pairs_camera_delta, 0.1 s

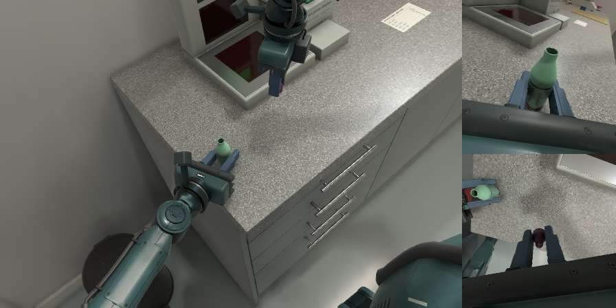R 87 -132 643, 3 55 84, 37 -78 50, 19. L -9 -2 726, 46 -58 67, 89 31 -33, 29. Camera 628, -11 -57 -82

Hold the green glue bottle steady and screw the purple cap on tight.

R: position x=-38 y=+8 z=-27 rotation rx=+0.0 ry=-2.3 rz=-1.4 grip=-19 | L: position x=+0 y=+0 z=+0 rotation rx=+0.0 ry=-0.1 rz=-0.1 grip=-29
